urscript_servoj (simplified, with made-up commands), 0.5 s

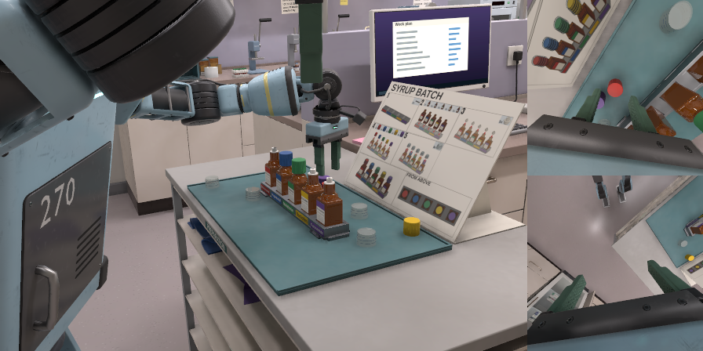R joints 126 18 -73 84 -69 115 -106, 425 -75 401, 0 0 -100, 0 100 0, 110. L joints 63 66 -39 74 -109 97 -40, 463 577 79, 1 0 -100, -65 -76 0, 50. Torso joints 495. Base. Camera 425 -631 457, -10 95 -31, 100 9 -5
right: servoj([2.1933, 0.3205, -1.2744, 1.4649, -1.2086, 2.0058, -1.8584])
right: rq_move(0)
left: servoj([1.0931, 1.1462, -0.6813, 1.2916, -1.8974, 1.7010, -0.7059])
left: rq_move(140)
set_torso([0.495])
set_base([0.000, 0.000, 0.0000])

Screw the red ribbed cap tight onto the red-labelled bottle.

left: servoj([1.0323, 1.1283, -0.6968, 1.2639, -1.9066, 1.6168, -0.7165])
set_base([0.000, 0.000, -0.0002])
